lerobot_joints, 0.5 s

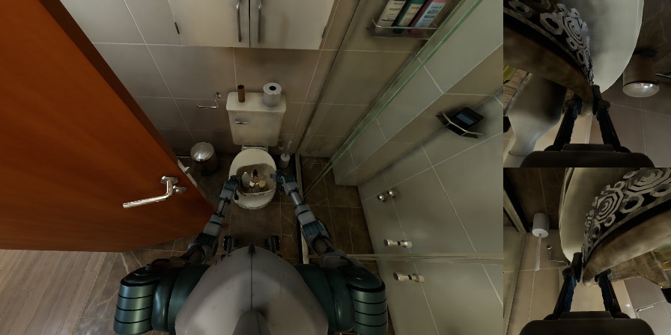R joints 31 8 -23 55 26 -40 -3, 620 -148 495, 53 25 -81, -24 96 14, 18. L joints 22 -5 -13 64 -5 -44 22, 589 95 498, 58 -10 -81, -4 99 -15, 14. Torso joints 257. Base. Head 0 62. Camera 130 -1 1540, 47 0 -88, 0 -100 0
{"right_j1.pos": 30.9, "right_j2.pos": 7.7, "right_j3.pos": -22.6, "right_j4.pos": 55.3, "right_j5.pos": 26.1, "right_j6.pos": -40.5, "right_j7.pos": -3.2, "right_grip.pos": 19, "left_j1.pos": 22.0, "left_j2.pos": -5.2, "left_j3.pos": -13.1, "left_j4.pos": 64.4, "left_j5.pos": -5.4, "left_j6.pos": -44.1, "left_j7.pos": 21.5, "left_grip.pos": 15, "t1.pos": 257.3, "forward.pos": 0.0, "left.pos": 0.0, "turn_left.pos": 0.0, "pan.pos": 0.0, "tilt.pos": 61.9}

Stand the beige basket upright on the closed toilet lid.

{"right_j1.pos": 31.5, "right_j2.pos": 7.4, "right_j3.pos": -22.6, "right_j4.pos": 53.2, "right_j5.pos": 26.5, "right_j6.pos": -39.4, "right_j7.pos": -3.8, "right_grip.pos": 0, "left_j1.pos": 22.6, "left_j2.pos": -5.8, "left_j3.pos": -12.6, "left_j4.pos": 62.2, "left_j5.pos": -7.4, "left_j6.pos": -43.0, "left_j7.pos": 23.2, "left_grip.pos": 0, "t1.pos": 256.9, "forward.pos": 0.1, "left.pos": 0.0, "turn_left.pos": 0.0, "pan.pos": 0.1, "tilt.pos": 61.9}
